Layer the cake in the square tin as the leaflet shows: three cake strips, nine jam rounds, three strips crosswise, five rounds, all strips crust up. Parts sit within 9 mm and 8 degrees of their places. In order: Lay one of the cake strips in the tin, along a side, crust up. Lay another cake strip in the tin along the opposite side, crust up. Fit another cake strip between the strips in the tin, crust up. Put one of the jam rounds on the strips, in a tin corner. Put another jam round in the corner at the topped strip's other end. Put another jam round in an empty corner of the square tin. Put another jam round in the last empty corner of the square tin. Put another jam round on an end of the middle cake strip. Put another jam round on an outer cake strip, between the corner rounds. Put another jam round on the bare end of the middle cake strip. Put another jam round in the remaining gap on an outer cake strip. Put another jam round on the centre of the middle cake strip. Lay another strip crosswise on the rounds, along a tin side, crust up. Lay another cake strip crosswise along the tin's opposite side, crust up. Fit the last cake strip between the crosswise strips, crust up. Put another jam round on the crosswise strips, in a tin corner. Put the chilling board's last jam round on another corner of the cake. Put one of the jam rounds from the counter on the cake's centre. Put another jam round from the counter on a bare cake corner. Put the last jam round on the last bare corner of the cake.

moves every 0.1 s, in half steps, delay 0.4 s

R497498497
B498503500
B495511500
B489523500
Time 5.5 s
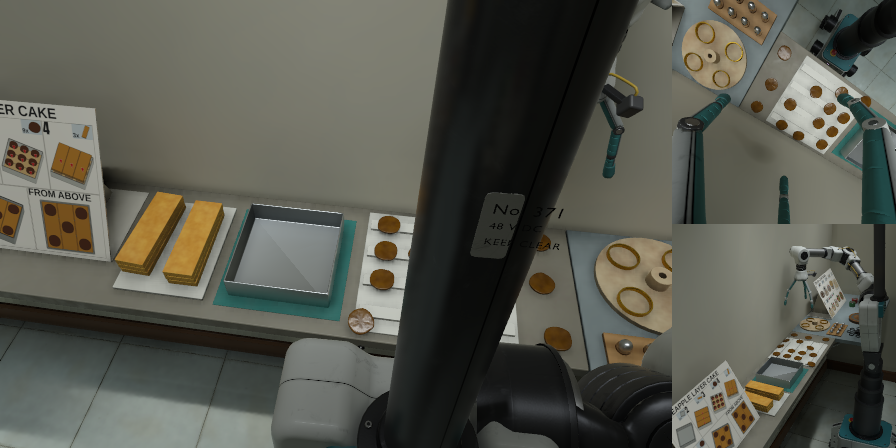C550 R575636388500600500401500511175t500404700i583548700m417548700e639578327

R488494499 B484534500
B479544500
B476551500
B474555499
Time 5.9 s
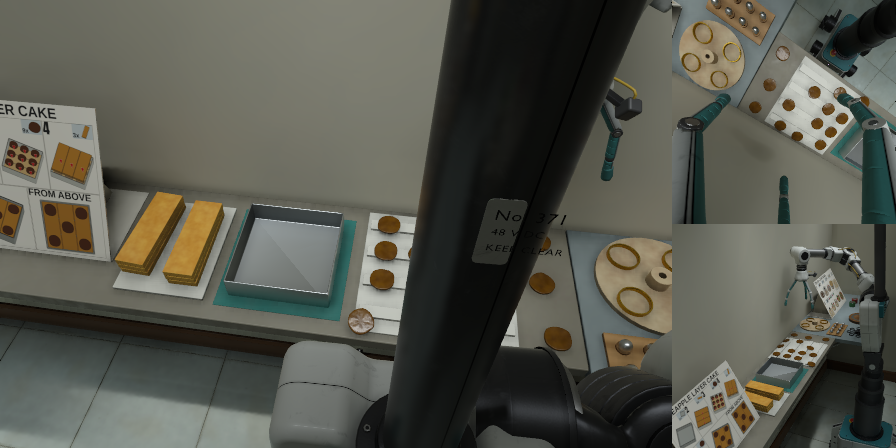C550 R574637387499600500401499511175t500404700i583548700m417548700e637578327

B473557499
B472557500
B473554500
B475550500
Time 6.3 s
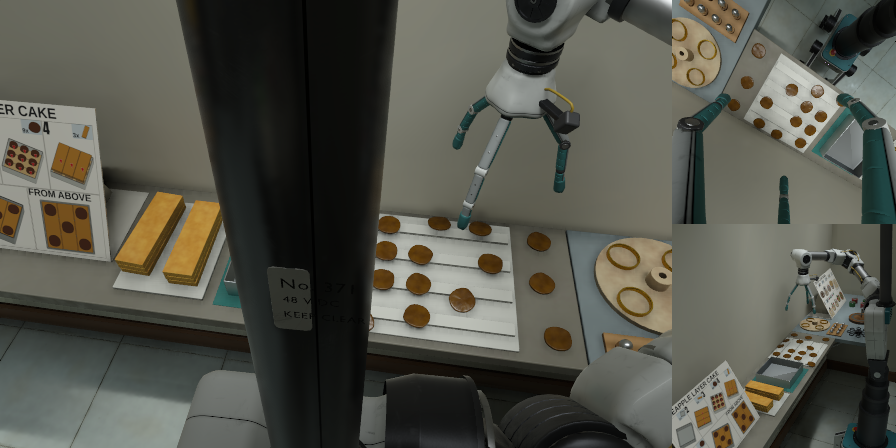C550 R551636380500600500401500511175t500404700i583548700m417548700e617577322

B479544500
B483535500
B488525500
B493514500
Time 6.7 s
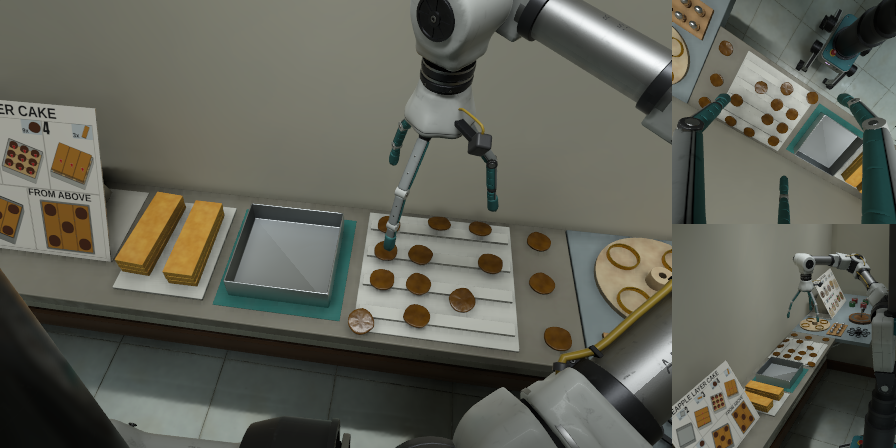C550 R526636370500600500401500511175t500404700i583548700m417548700e592578312

hold
hold
hold
hold
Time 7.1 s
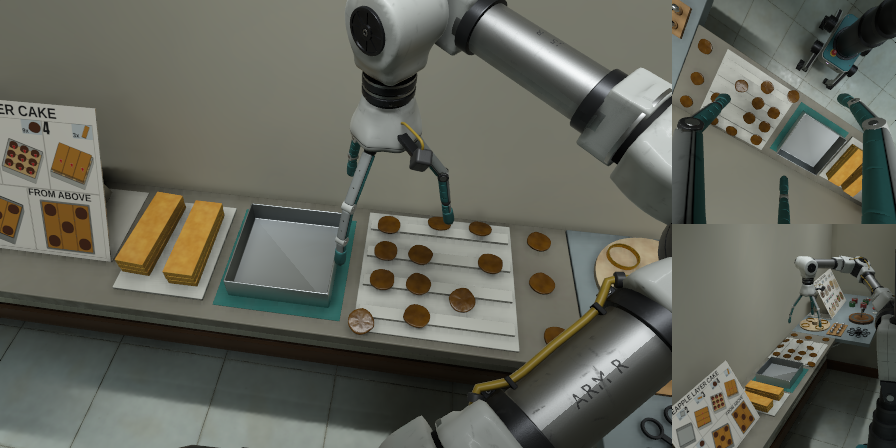C550 R511636365500600500401500511175t500404700i583548700m417548700e576579305

hold
hold
hold
hold
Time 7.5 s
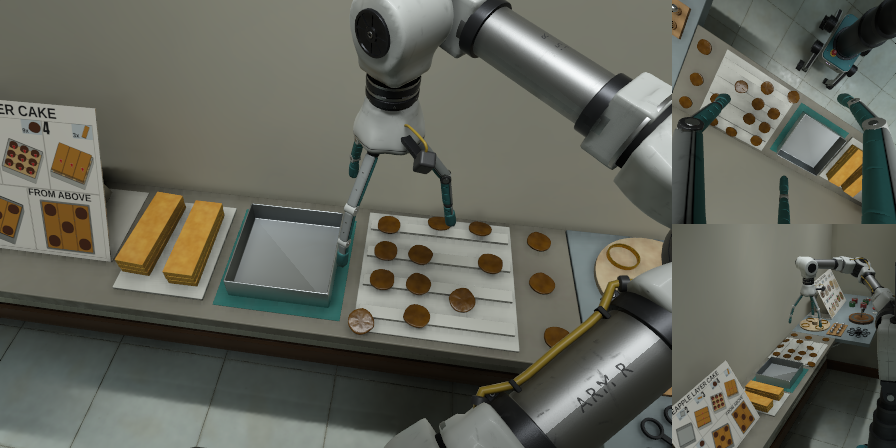C550 R513637365499600500401499511175t500404700i583548700m417548700e576579304

hold
hold
R497498497
R490498497499496502500
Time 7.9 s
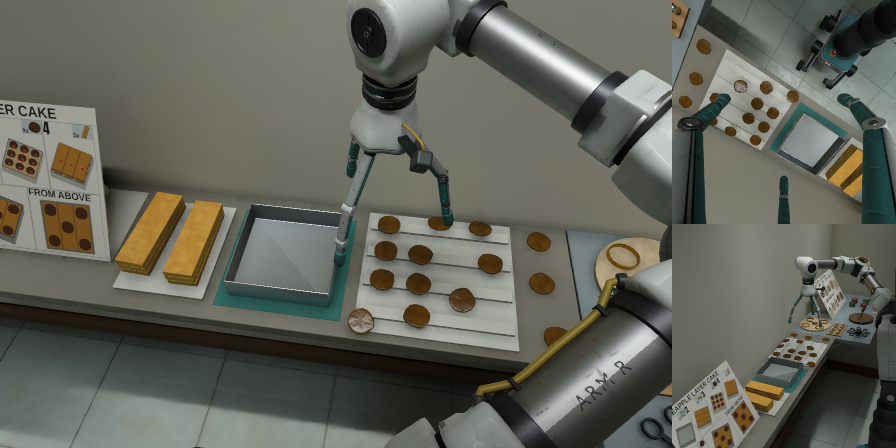C550 R511636365500600500401500511175t500404700i583548700m417548700e575578305

R481502495498490506500
R469504493499482510500
R456506488500474515500e504510499
R440506484501466521500e504512501
R427508480499460527500e503512503
R413506476499452533500e505518505
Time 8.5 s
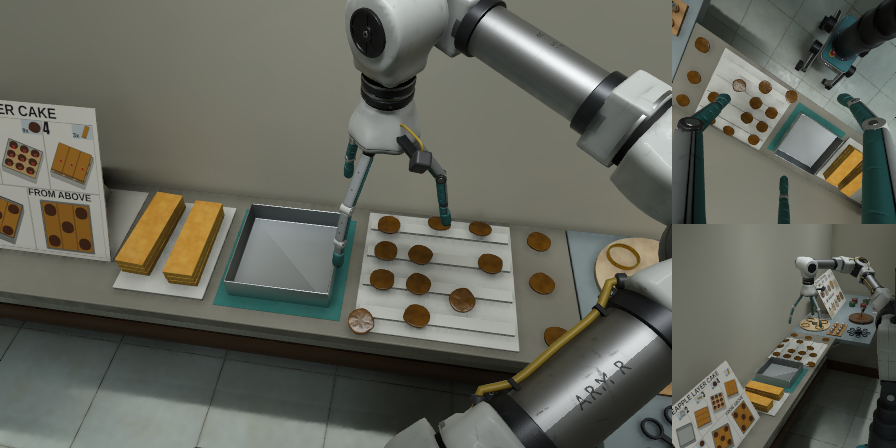C550 R510636365498600499400498509175t500404700i583548700m417548700e575578305

R402504471502448538500e504522507
R392498464504442545500e506528508
R384490460509440550500e504526507
R379480457512440555500e507528506
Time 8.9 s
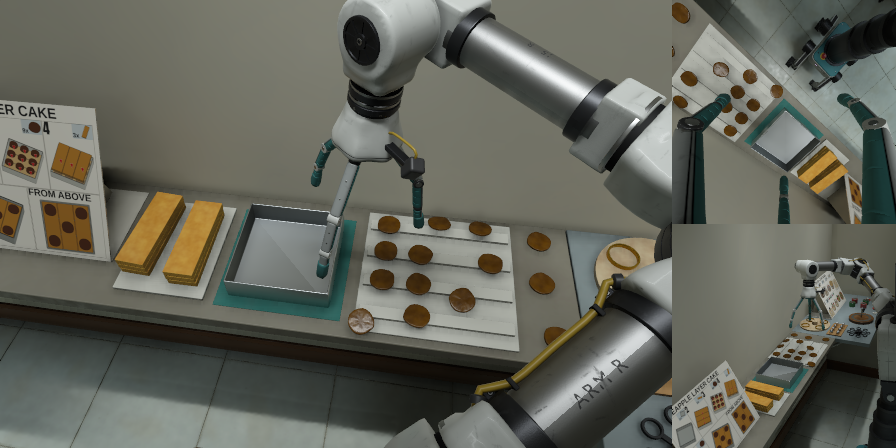C550 R500638363487599498401487489175t500404700i583548700m417548700e575580306

R377470456515442560500e506532508
R376460454519444565500e509538506
R379450457523448568500e508542508
R384440460528454572500e509540505
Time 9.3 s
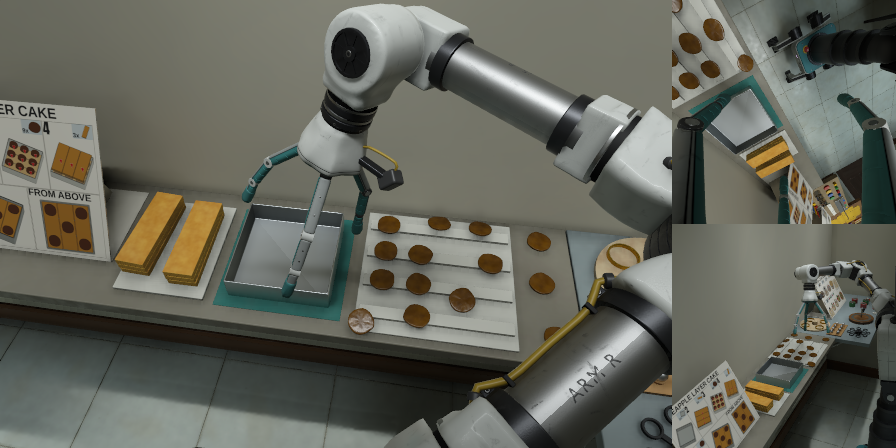C550 R480638357464593491418464456175t500404700i583548700m417548700e575583308

R393432468530462572500e507542506
R401426477534470572500e508542508
R412424488535480570500e506544508
R423426500538490566500e507542504
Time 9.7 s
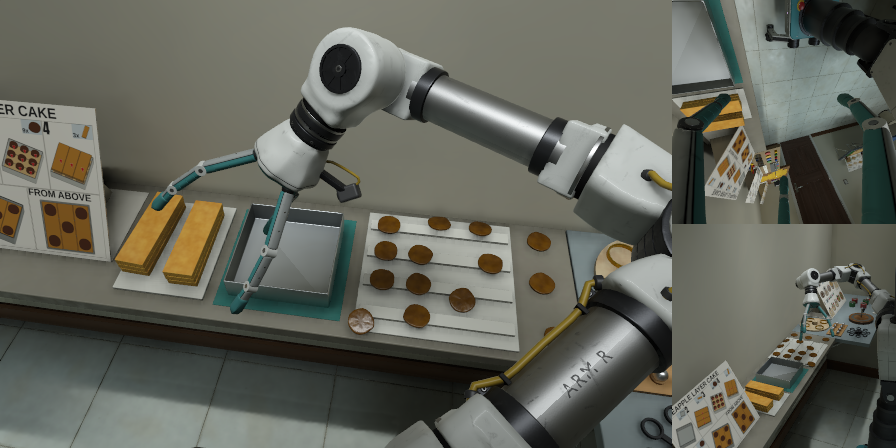C550 R456630348436575483456446428175t500404700i583548700m417548700e575588311

R435432509537498562500e508542502
R449442521537508554500e508544500
R458454532535514547500e508546500
R466468540533520538500e508550500
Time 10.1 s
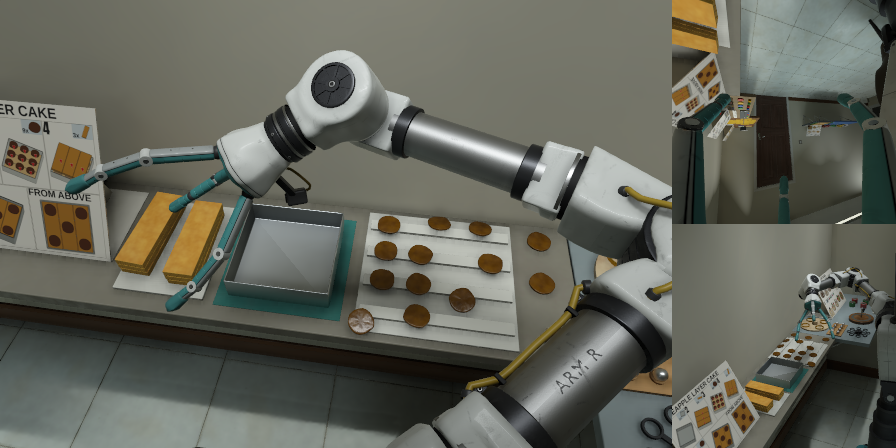C550 R437616344414546479496453412175t500404700i583548700m417548700e575593313

R473482545531524529500e506544500
R479498546530526521500e507542498
R484514543528528512500e507540496
R489526541526526505500e505540497
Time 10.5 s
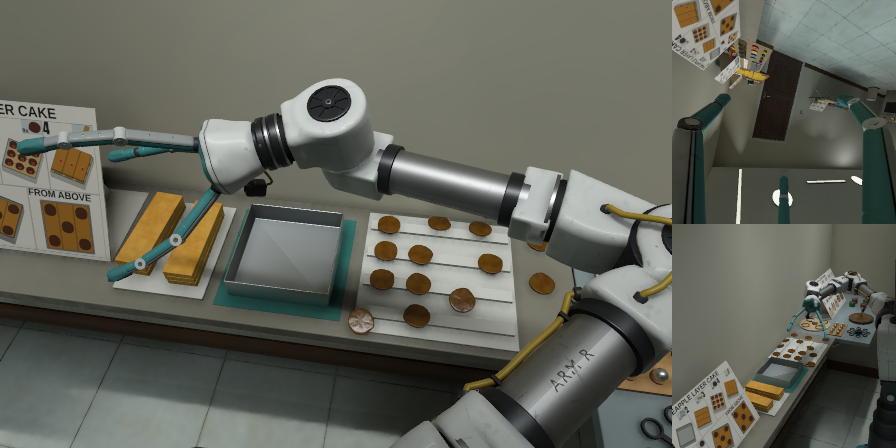C550 R426603348402518488507475403175t500404700i583548700m417548700e575599314

R492536537523524498500e505540497
R495542532521522493500e505536495
R496548524517520490500e505528495
R497550518514516487500
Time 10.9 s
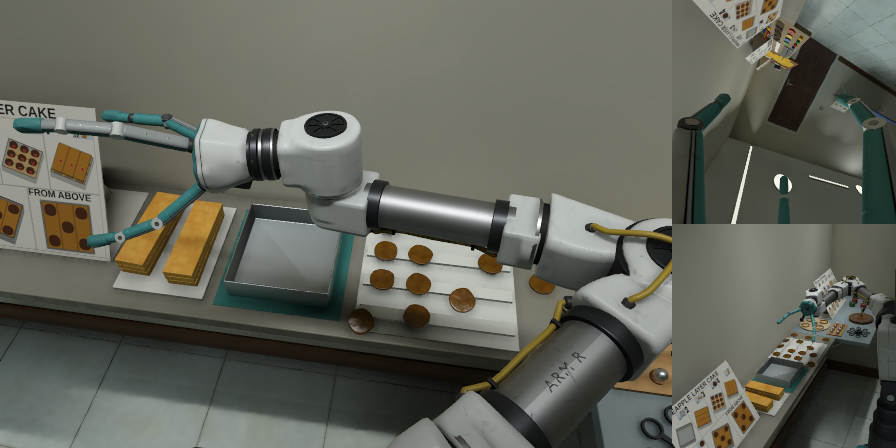C550 R422601358400504505495494400175t500404700i583548700m417548700e575606315

R497550512512512485500
R498548508511510484500e504516495
R499542504508508486500
R499534498508506488500
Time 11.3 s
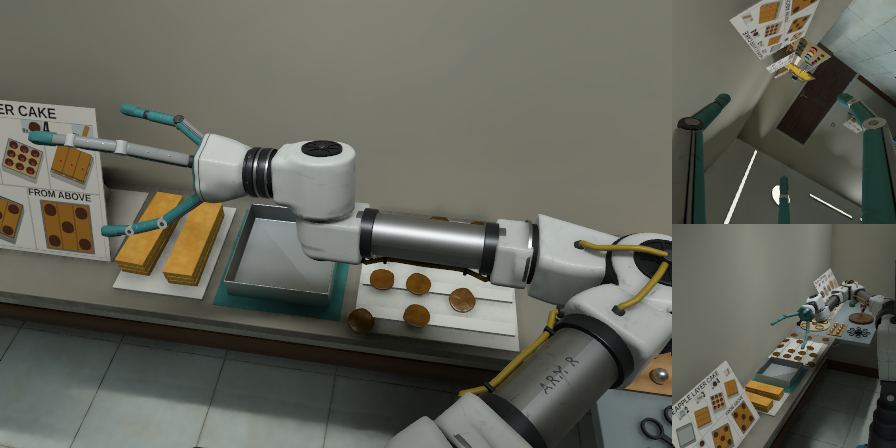C550 R421609365402506519481507402175t500404700i583548700m417548700e575612316

R498524499505504491500
R499516498
R497508497501500496500
R497502497
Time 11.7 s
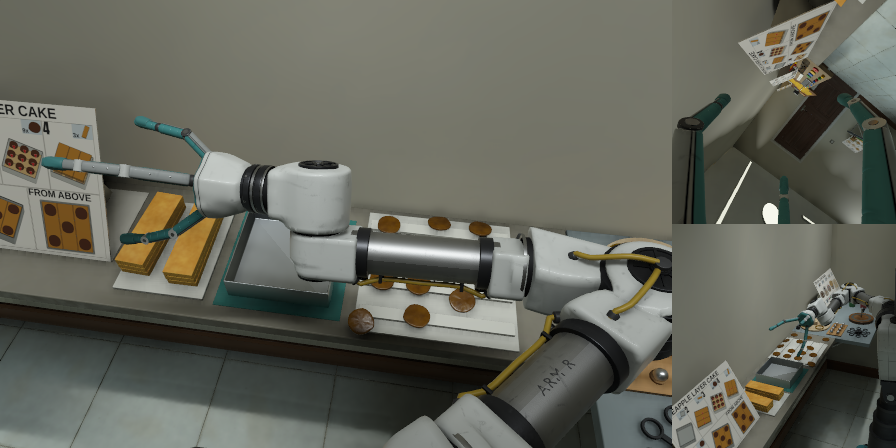C550 R422618368404513526476515404175t500404700i583548700m417548700e575615316

hold
hold
hold
hold
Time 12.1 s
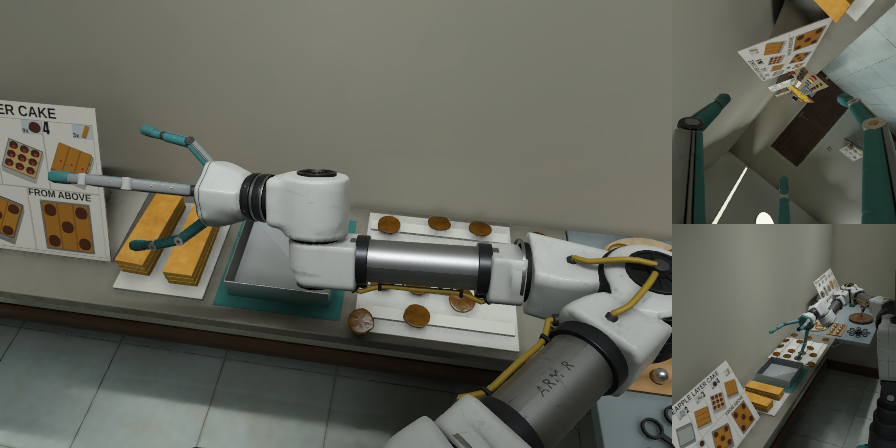C550 R422622368405516528475518405175t500404700i583548700m417548700e575616316

hold
hold
R495496496
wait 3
R497498497
R496500501
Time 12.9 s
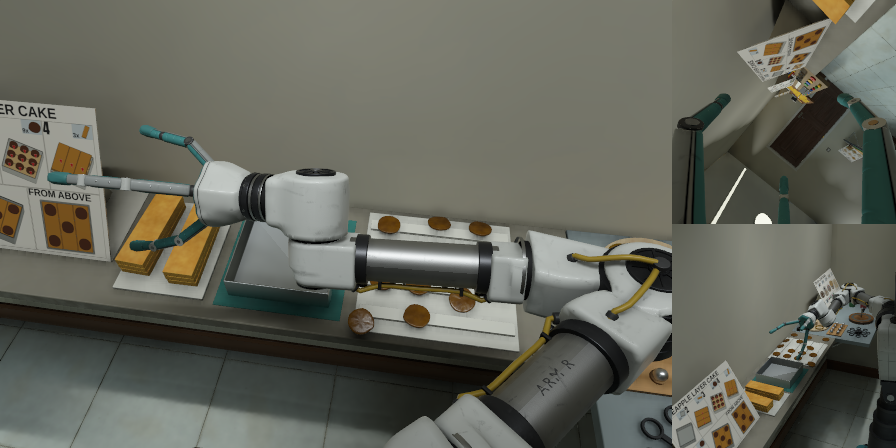C550 R422622368405516528476519405175t500404700i583548700m417548700e575615316

R493506511494504498500e499508502
R490518530486508496500e492502512
R485532554477514492500e480492526
R482546580468518489500e469480539
R479562598459524485500
R478576610451530480500
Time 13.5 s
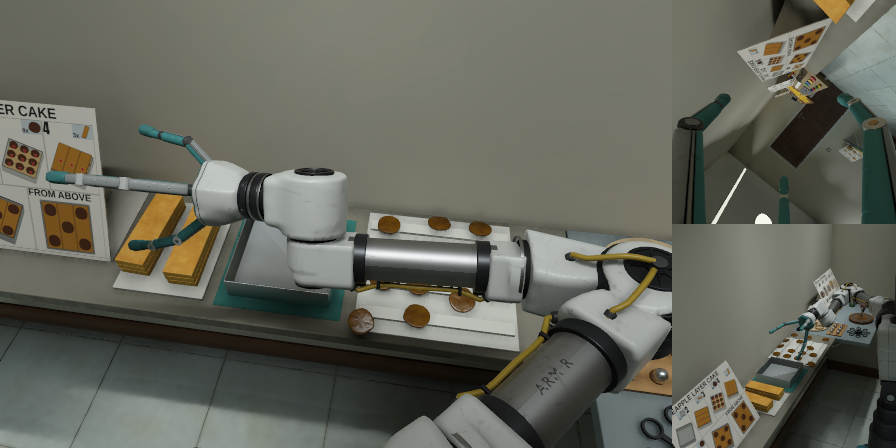C550 R421622368405517528475518405175t500404700i583548700m417548700e574616317

R479588615447536475500
R482596611442542470500e417446568
R487600602439546467500
R492598589437552464500
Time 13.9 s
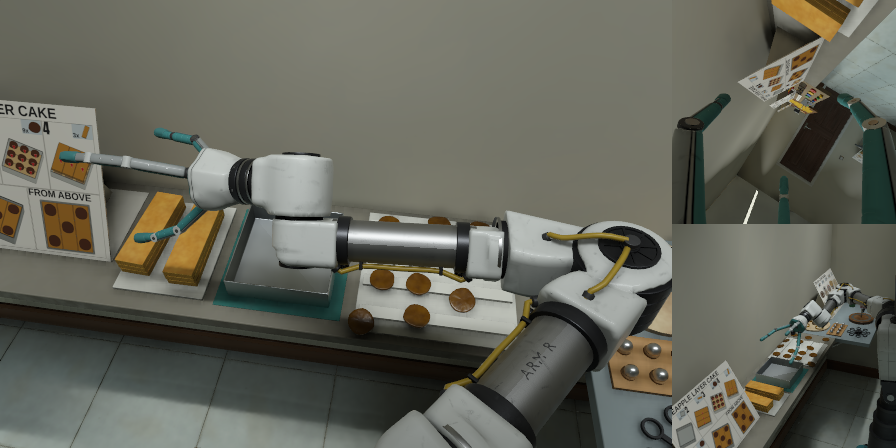C550 R419631382410528533466502406175t500404700i583548700m417548700e569613324

R499590572438554460500e382426559
R504576553439556458500e374420551
R508558531443556457500e369414539
R509542511447556459500e367420530
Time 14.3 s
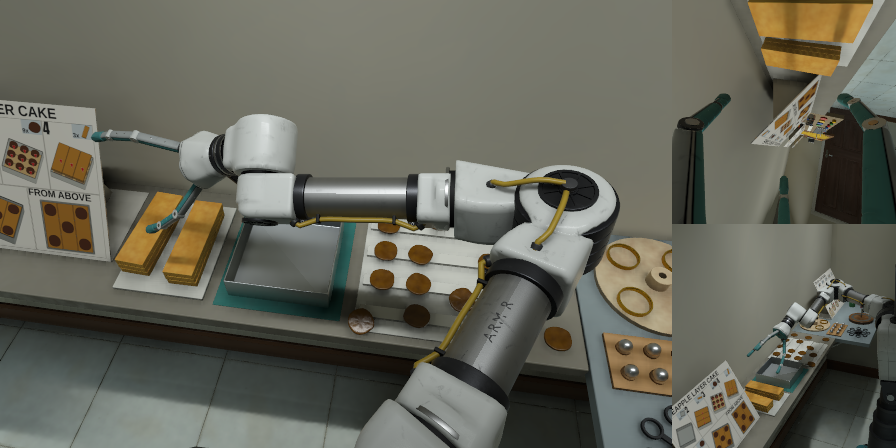C550 R417650403425554538444478420175t500404700i583548700m417548700e554604336

R508522494453554460500e367424517
R503506480456550463500e371434508
R498492468461546467500e382442499
R494484463467542470500e389454495
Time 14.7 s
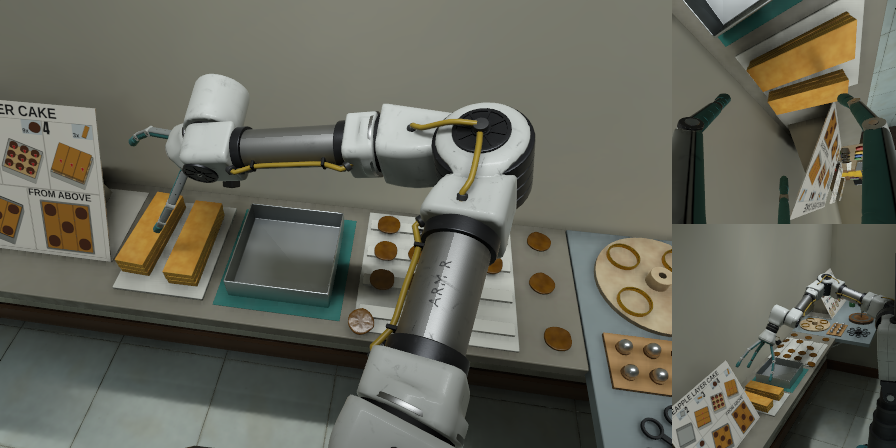C550 R420667414454583531416470455175t500404700i583548700m417548700e532591346

R490480460474536474500e405462491
R489478464479528480500e418470490
R488480468484522483500e434480490
R490484476489516489500e455488492
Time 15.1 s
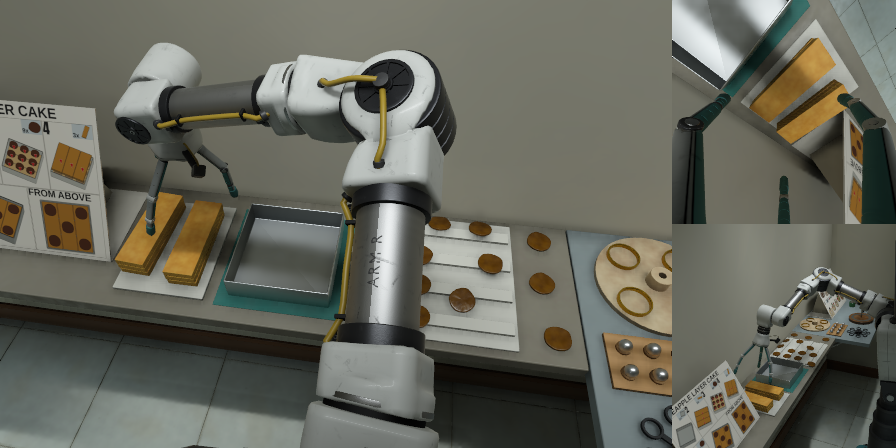C550 R423671410482597516402483492175t500404700i583548700m417548700e509578348

R494490486
hold
hold
hold
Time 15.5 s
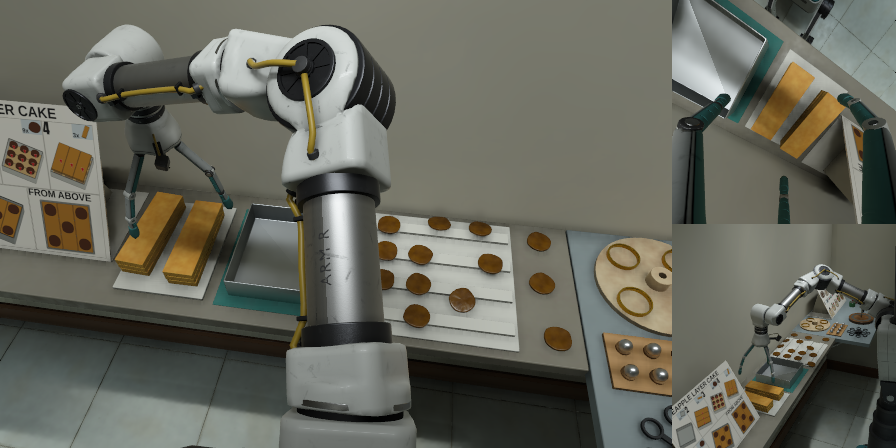C550 R422668403497600503401497513175t500404700i583548700m417548700e494571346

R497514497t500502500i499499500m501499500
R499532498498500499500t500507500i494497500m506496500
R499556498t500512500i490494500m510494500
R498566499t500511500i490494500m510495500e488534515
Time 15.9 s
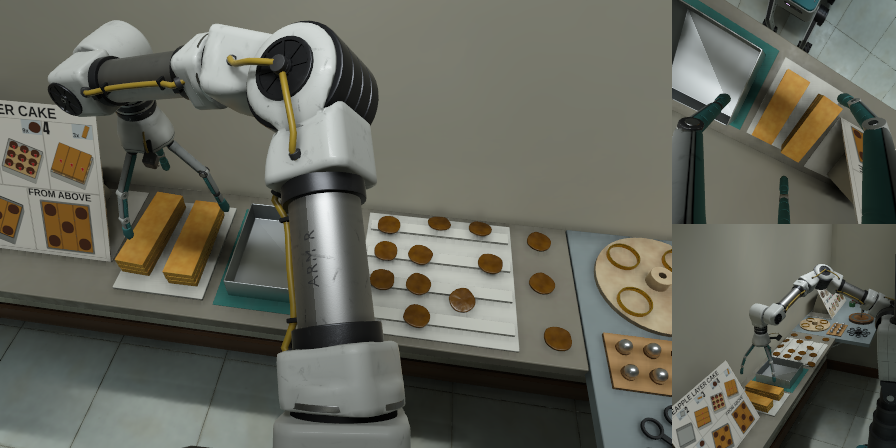C550 R422667401500600501401500517175t500404700i583548700m417548700e492570345

R499564498t500511500i490495500m510495500
R499548498501500498500t500511500i490495500m510495500
R499528498t500511500i491495500m509494500
Rt500511500i491494500m509494500
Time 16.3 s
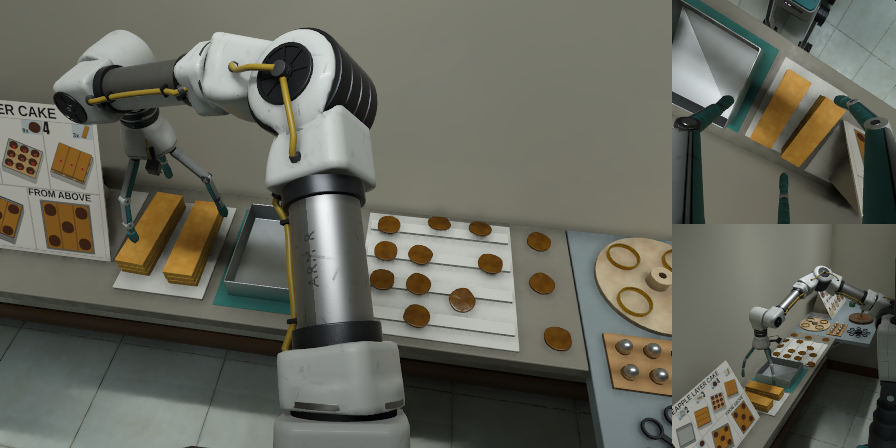C550 R422672401500600500401500517164t500412700i577544700m424544700e491573346

Rt500511500i491494500m510494500
Rt500511500i490494500m510495500
Rt500511500i490494500m510495500
Rt500501500i499500500m501500500
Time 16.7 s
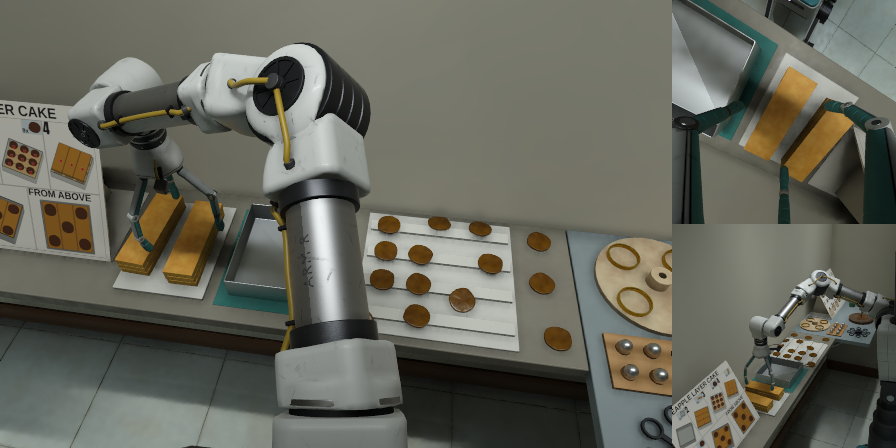C550 R422682401501600499401501517134t500427700i563537700m437537700e490577348

Rt500505500i494497500m506496500
Rt500503500i498499500m502498500
Rt500504500i496498500m504498500
Rt500503500i496498500m504498500
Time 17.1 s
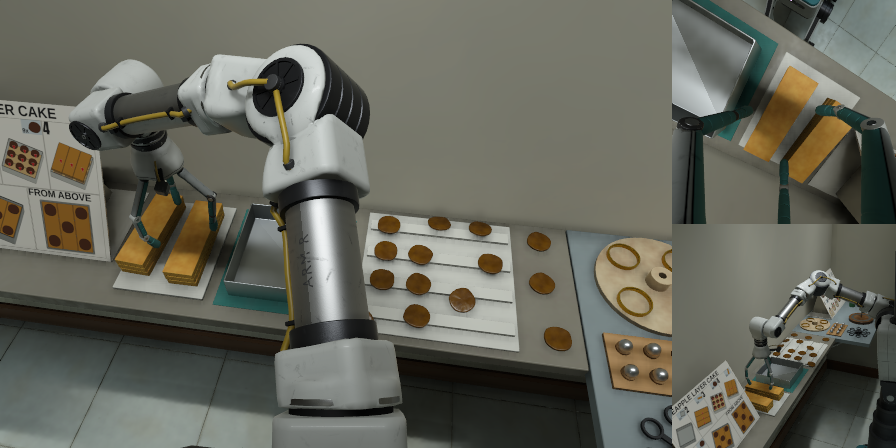C550 R422682401501600500401501517105t500442700i551529700m449530700e490577348

R499500498t500502500i498499500m502499500
R499512498t500503500i496498500m504498500
R498528499t500500499i500500499m499500500
R498538499t500499500i501500500
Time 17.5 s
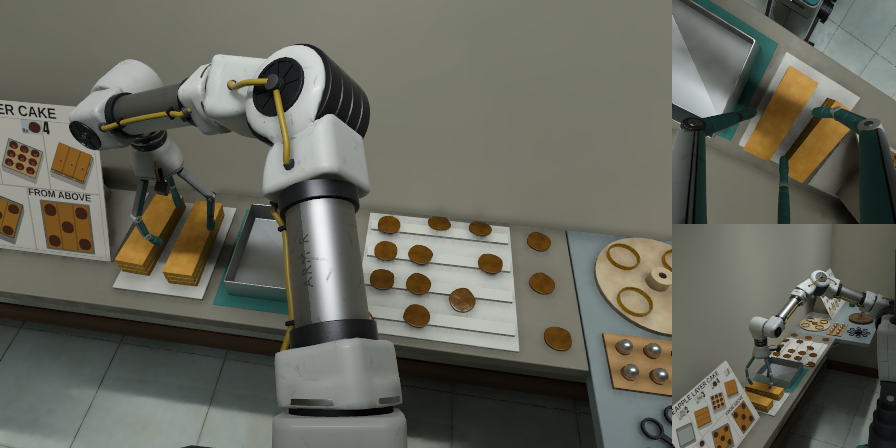C550 R422682401501600500401501517096t500446700i548528700m453527700e490577348

R498540499
R501534498i501500500
R499528498t500503500i497498500m502499500e495518505
R499518498t500509500i492496500m507496500e493510502
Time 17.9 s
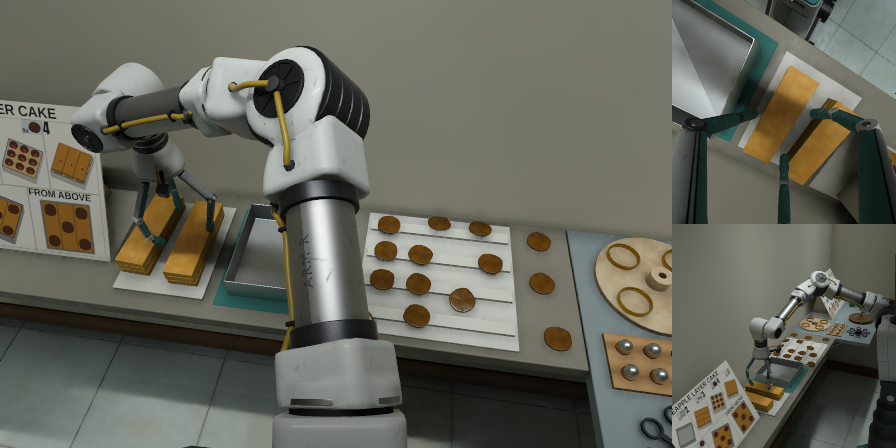C550 R422684401500600500401501517089t500449700i544526700m456525700e490579348

Rt500512500i490494500m510494500
R499500498t500512500i490494500m510494500
Rt500501500i499499500m501499500
Rt500504499i495496499m504496499
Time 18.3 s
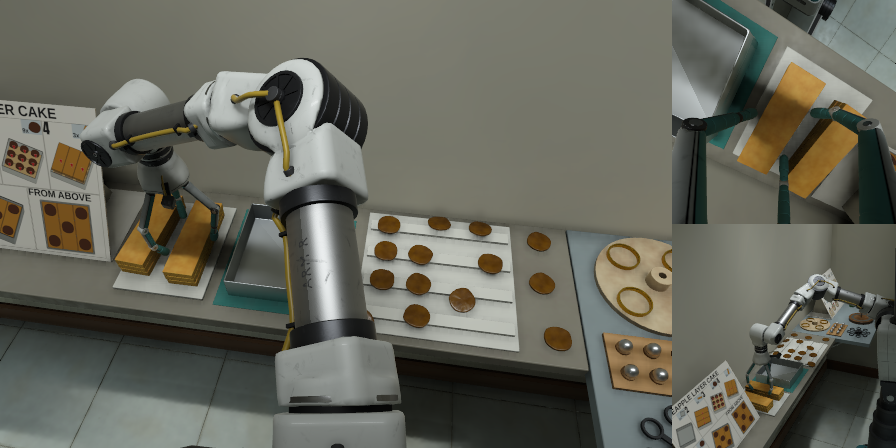C550 R422691401500600499401501517091t500448700i545526699m455526700e489582350

Rt500505499
R499496498t500507499i495495499m505495499
R499492498
R498484499
R498478499i497495499
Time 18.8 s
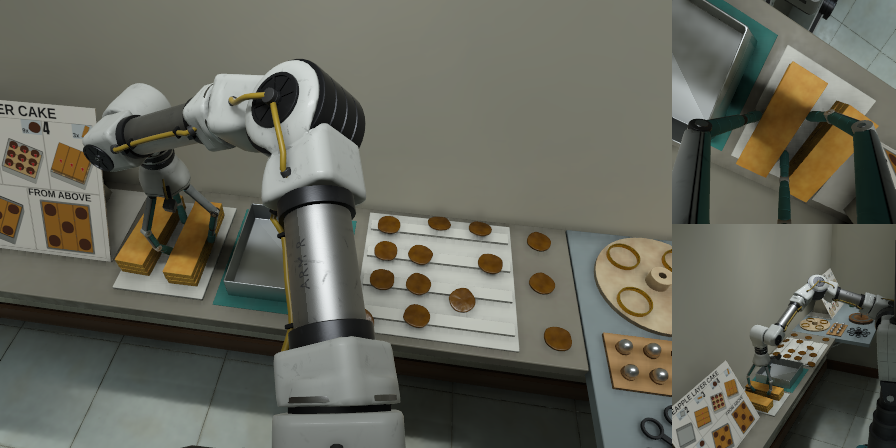C550 R422692402501600500401501517074t500456700i536522699m463522700e489582350

hold
R499488498
hold
hold
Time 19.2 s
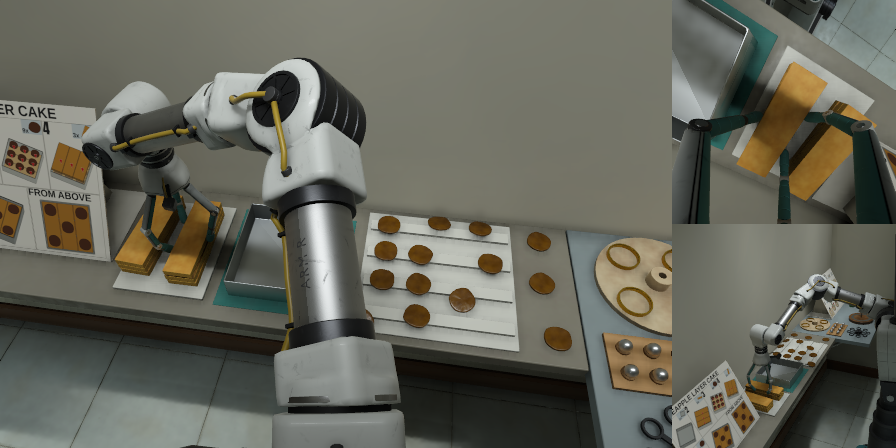C550 R422691402500600500401501517070t500457699i535521699m465521699e489582350

Ri498497500m501496499
R499496498
R503484497500502500500
R510472494500508500500
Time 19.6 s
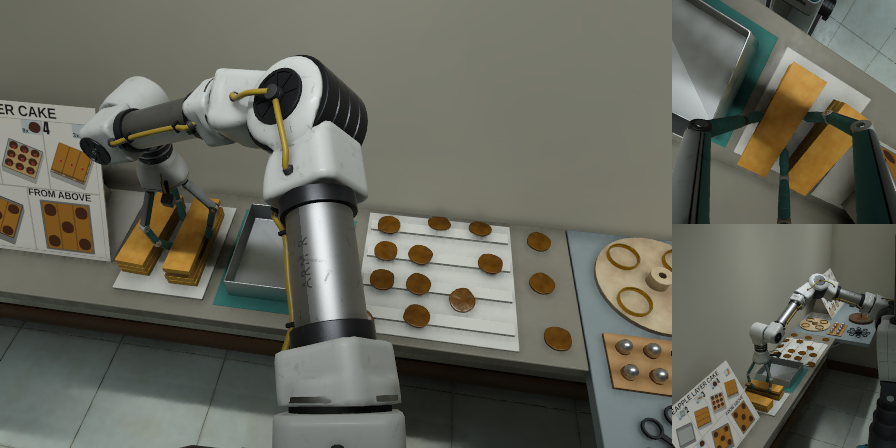C550 R422689402500600500401501517069t500458699i535520699m465520699e489581349

R523470492500522500500
R532478488500534500500e520468489
R540490484500542500500e524470490
R544494485500544500500e526470488
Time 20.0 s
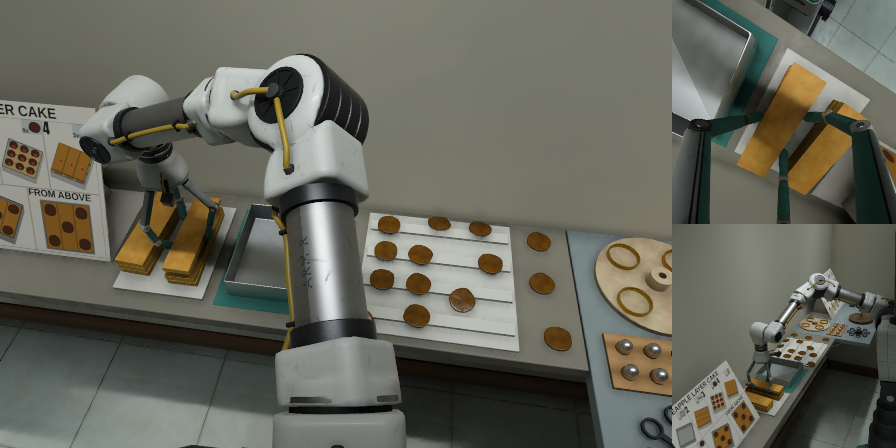C550 R423688401500600499402501517069t500458699i534520699m465519699e490581349

R546498484500544500500
R546498484501544498500
R547498482501544498500
R546496484501544498500
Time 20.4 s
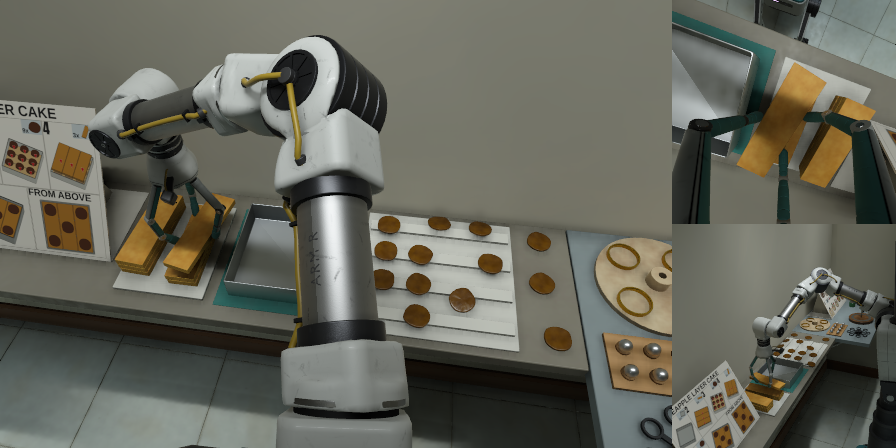C550 R429685399500600500407500538068t500458699i534520699m465519699e494575347

R548496484500546500500e523474485
R546496484500546500500
R546498484498544499500
R544496483498544499500t500506499i499496500m502498500e541494493
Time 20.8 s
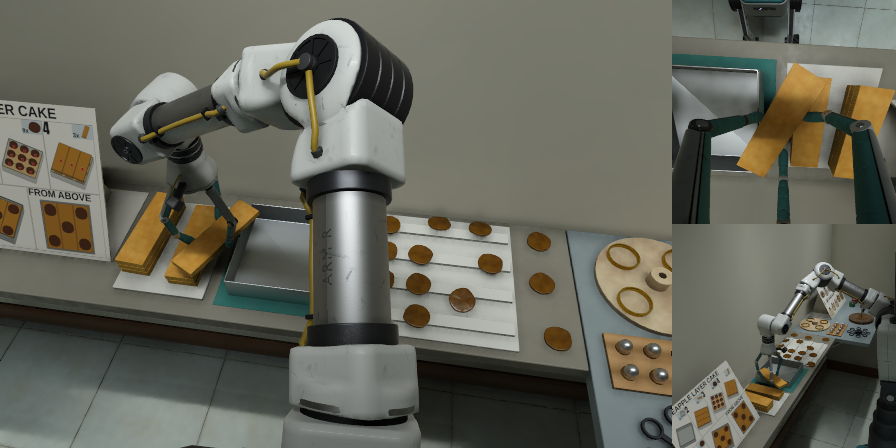C550 R437685397500600500421500562068t500458699i534520699m465519699e499569345

R546498484500544500500e543496493
R546498484501544498500e550500493
R546498484501544498500t500504500e550502493
R544496483501544498500e557510495
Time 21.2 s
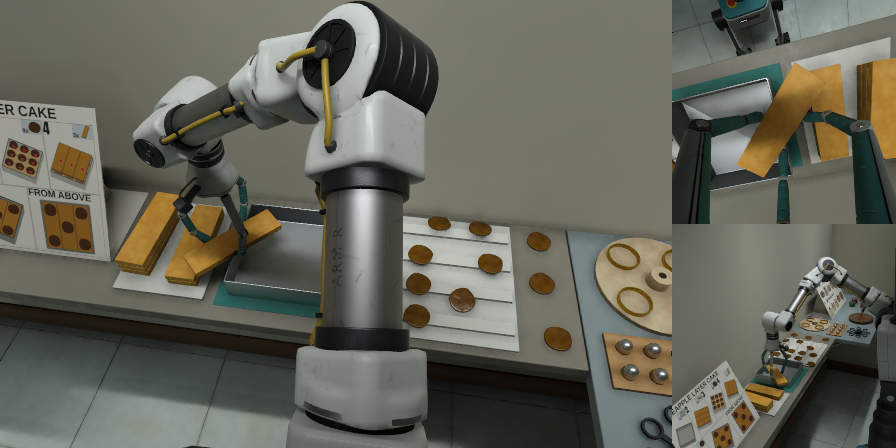C550 R446685394500600499442501581068t500458699i534520699m465519699e503564342

R546498484500546500500e558510493
R546498484500546500500e562514492
R546498484500544500500e558514491
R544496483500544500500e551508489
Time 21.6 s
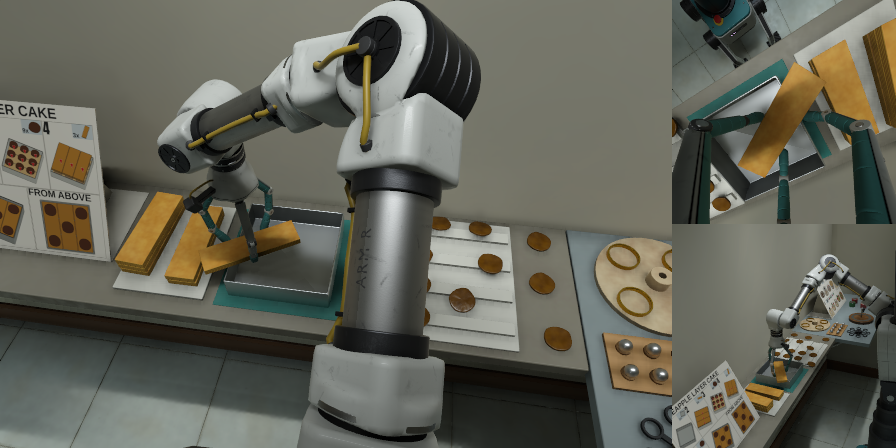C550 R454685392500600500463501593068t500459699i535519699m465520699e512563340

R544496485500542500500e547508488
R539496486501540498500t500505499i497498499m501497500e547510488
R525498490501526498500
hold
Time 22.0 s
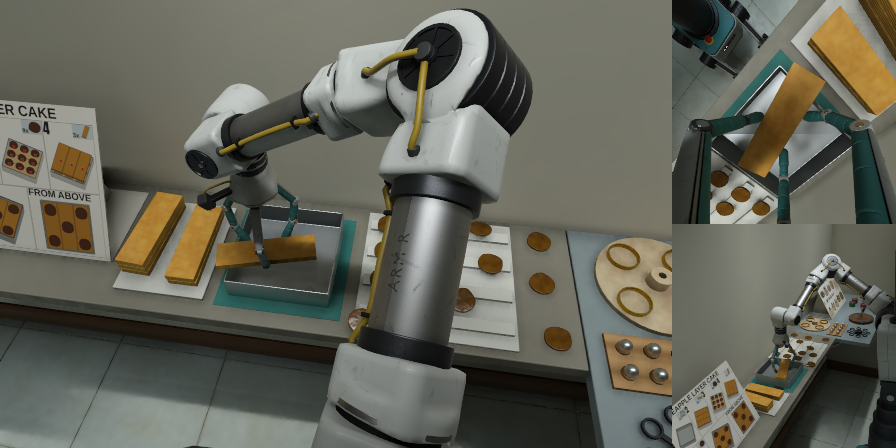C550 R464685389500600500494500600068t500459699i535519699m465520699e523564338

hold
hold
R501516496500504500500e514528510
R504536495500506500500e525546515
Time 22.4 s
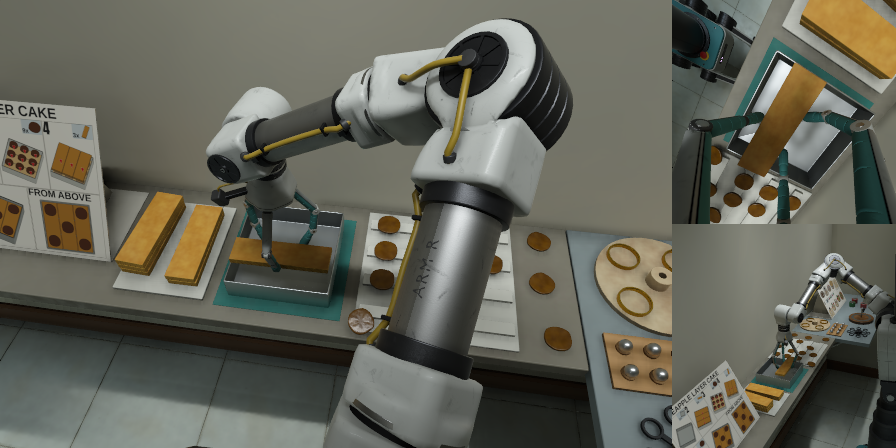C550 R470685387500600500516500599068t500459699i534520699m465519699e531565336

R505556495
R502562499500504500500e515558523
R499554498e514552518
R497542497t500503500i500497500m501498500e515548514
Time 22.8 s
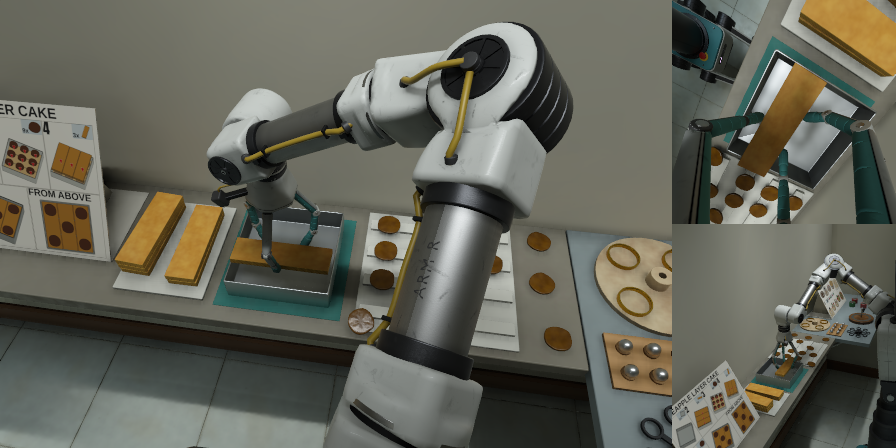C550 R470685387501600500517500599068t500459699i534520699m465519699e531566336

R499524498t500501500i501499500m500499500
R499508498t500499500i501500500m498500500
Rt500499500i502501500m497501500
Rt500498500i502501500m497501500
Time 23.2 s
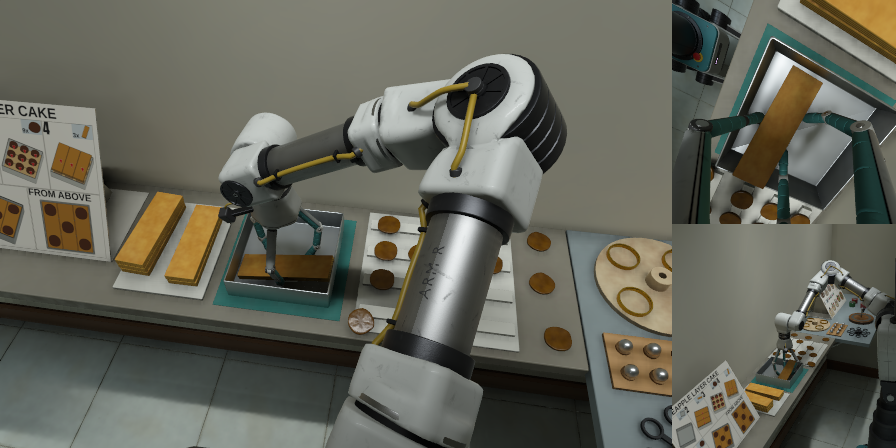C550 R471695387501600499520500598066t500459699i533520699m466519699e534576340

Rt500498500i503502500m497501500
Rt500494500i506503500m494503500
Rt500494500i505503501m494503500
Rt500497500i504502501m496502500
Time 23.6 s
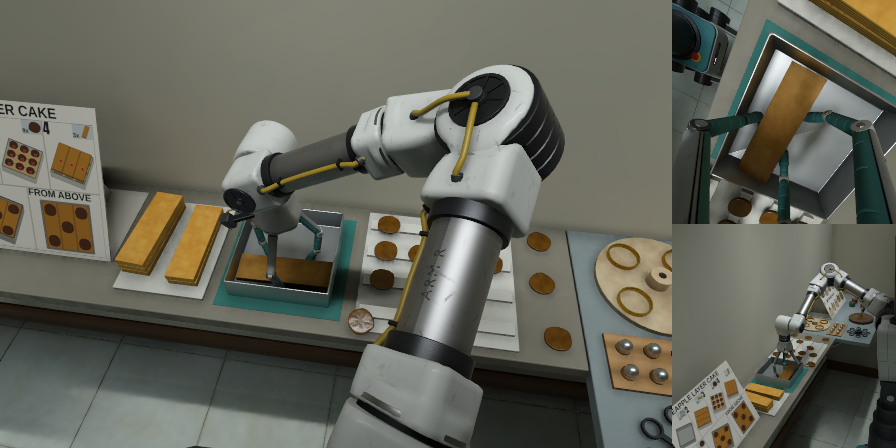C550 R471699387501600499520500598069t500457699i535520699m465520699e535579341

Rm499501500
hold
hold
R499496502485500502500t500498501
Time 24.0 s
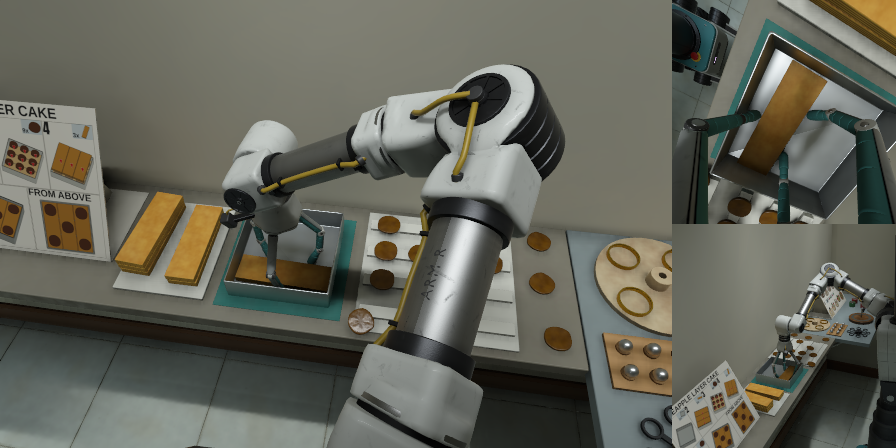C550 R471699387501600499520500598082t500453699i540523699m459523699e535579341

R500492508470500504500t500500501i499500500m501500500
R501492513459500507500t500506500i494496500m506497500
R499492510457500507500i494496499m506496500
R498494499469500506500t500501500i499499500m501499500
R496496491t500503500i496498500m504498500
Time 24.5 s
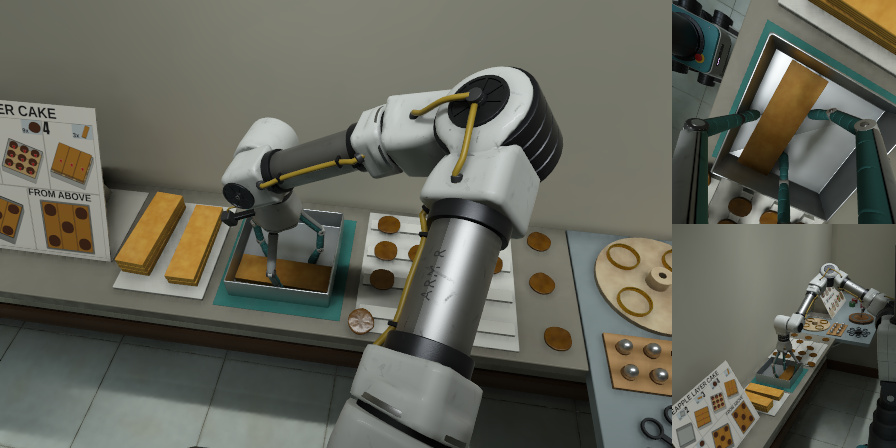C550 R471699387500600495520505598084t500451700i541524700m458524699e535580341

R495496486t500506499i493496499m506496499
R496498484t500506499i494496499m506496499
R496498484t500506499i494497499m506496499
R498500485t500501501i501500501m500500501
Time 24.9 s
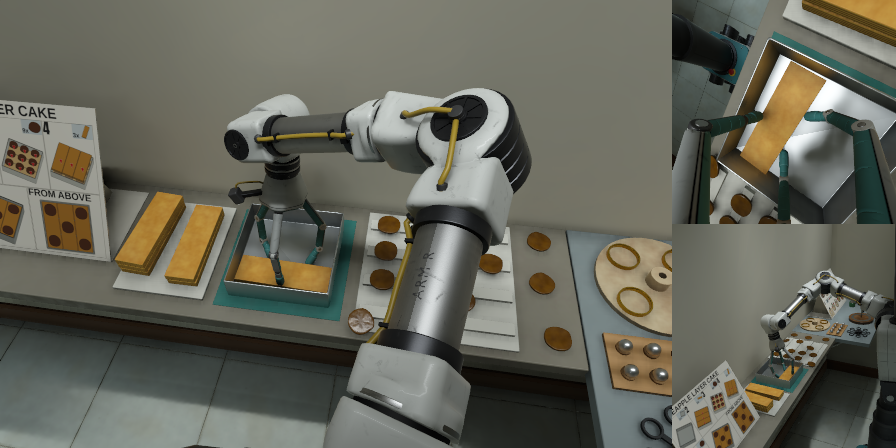C550 R471698387496596472519528594073t500456700i537521699m463521699e532589345

R497498487t500502500i497498500m503499500
R497498489t500499501i502501501m498501501
R496498493
R497498495
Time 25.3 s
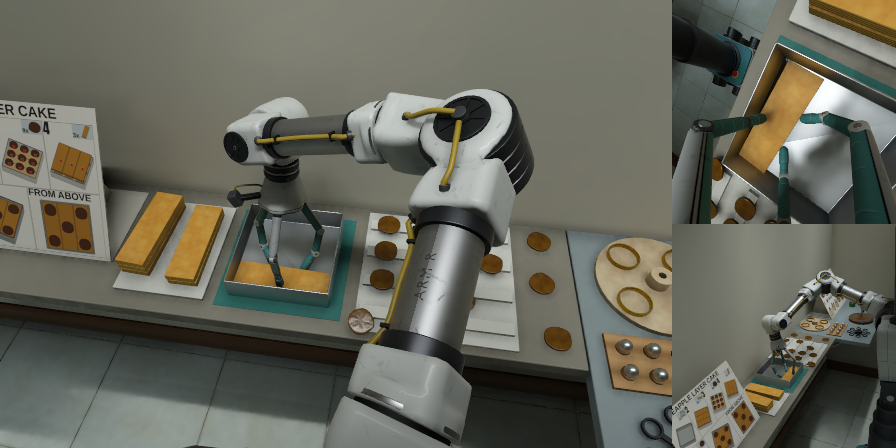C550 R471697384496596472519529594057t500464699i529517698m470517698e532589345

hold
hold
R499476504e496492499
R500454508t500498500i502502500m497501500e497478495
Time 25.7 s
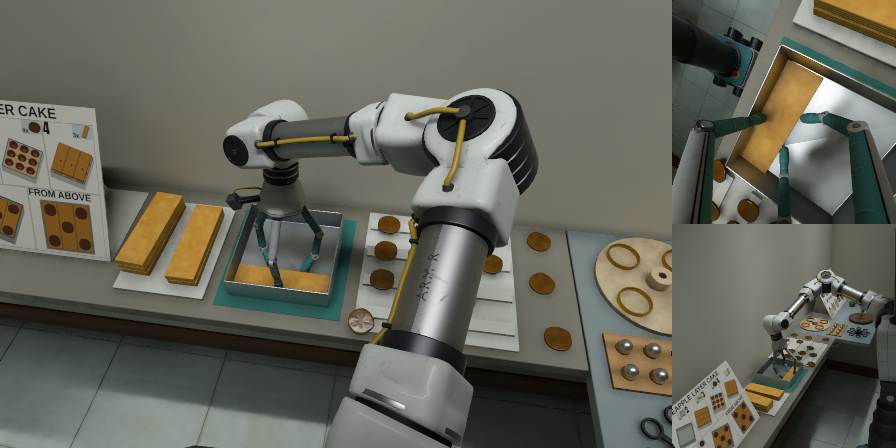C550 R471697383496596472519529594059t500464700i531518699m469518699e533588345

R494430513t500492500i507504500m492504500
R489424509500496500500t500487500i512507500m488507500
R474440512503484503500t500487500i512506500m489507500
R459464512507472506500i507504500
R446484514508464508500
